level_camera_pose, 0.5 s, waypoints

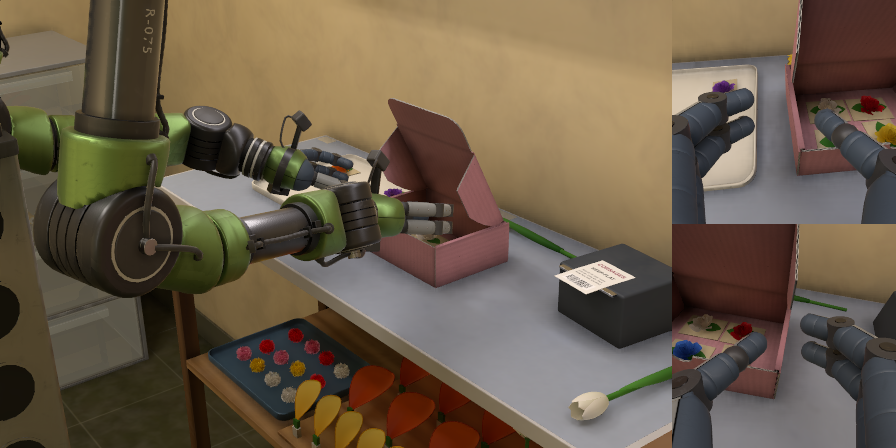R 106 539 1256, 73 31 61, 68 -21 -71, 25, tips 0 -22 145, 12 21 147, -12 20 146. L -1 544 1430, 81 36 46, 46 11 -88, 45, tips 0 32 146, 12 -30 147, -12 -30 147. Base. Camera 651, -2 40 92, 100 4 0
R527635564573531561568479429025t500500500i500500500m500500500 L500636608581536546546511412045t500500500i500500500m500500500 B500500500

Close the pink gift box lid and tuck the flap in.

R522619558566546559573441464026m500501500 L509631631560577522540494409055t500505500i500495500m500494500
